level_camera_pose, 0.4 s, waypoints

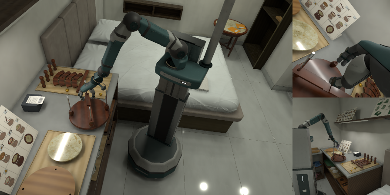R -281 1015 963, 0 100 1, -98 0 -21, 42, tips 15 18 124, 24 75 126, 7 75 126. Base. Camera 2048, 8 71 70, 99 -11 0
R430754491500600501402500479042t500500500i500500500m500500500 B500500500

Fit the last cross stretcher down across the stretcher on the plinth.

R430777491500600501402500479043
